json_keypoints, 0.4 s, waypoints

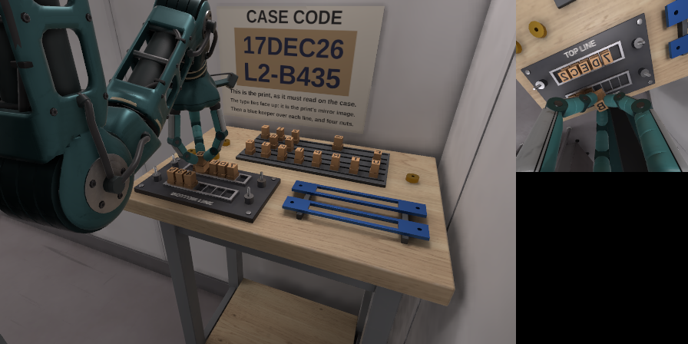R 297 143 94, 0 -6 -100, -50 -86 5, 15, tips 0 -17 152, 11 6 151, -16 9 152. Base. Camera 0 -308 354, 61 62 -50, 70 -71 -1
{"arm": {"points": [296.2, 149.2, 213.4, 305.4, 157.7, 92.8, 287.7, 127.4, 94.4], "thumb": [0.0, -17.4, 152.0], "index": [10.5, 6.1, 150.9], "middle": [-15.7, 9.0, 151.6]}, "base": [0.0, 0.0, 0.000]}

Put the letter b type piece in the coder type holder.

{"arm": {"points": [288.4, 151.3, 209.8, 293.1, 153.8, 89.5, 280.6, 137.7, 90.4], "thumb": [0.0, -8.6, 148.2], "index": [2.8, 2.2, 147.2], "middle": [-4.7, 4.1, 145.7]}}
